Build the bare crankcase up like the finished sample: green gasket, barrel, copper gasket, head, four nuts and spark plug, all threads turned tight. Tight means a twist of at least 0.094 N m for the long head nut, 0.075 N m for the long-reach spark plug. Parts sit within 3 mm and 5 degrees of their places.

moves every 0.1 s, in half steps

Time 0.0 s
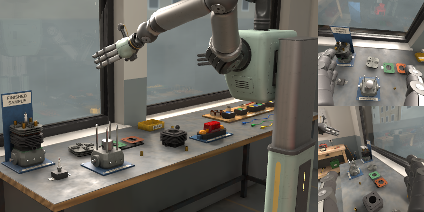C512 R562562796406508467467503594126t500425645i523574647m500574647r477574647e675604785 L457548679440549563572500570126t500576645i523426647m500426647r477426647e548489579

R502498499 L502498499
B501504505
B504515518
B508530536
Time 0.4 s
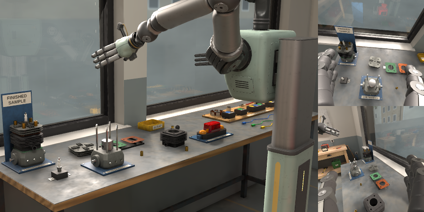C512 R556562794407507463463503593126t500425645i523574647m500574647r477574647e670603785 L455547673437549560569501572126t500576645i523426647m500426647r477426647e548489577

B510543551
B512552561
B513555564
B512553563
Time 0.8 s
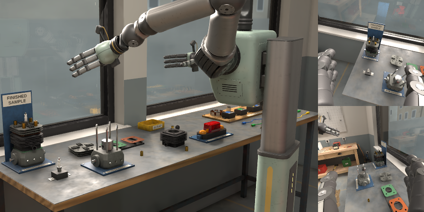C512 R516562765416508447447503585126t500425645i523574647m500574647r477574647e635603781 L438548628428550548555499584126t500576645i523426647m500426647r477426647e550489554

B510547557
B508535543
B505521527
B502507510
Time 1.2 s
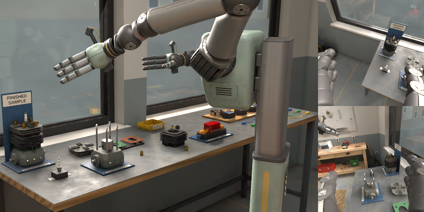C512 R497562744422508438438503578126t500425645i523574647m500574647r477574647e608604772 L435548599423549540545499589126t500576645i523426647m500426647r477426647e555489536

hold
hold
hold
hold
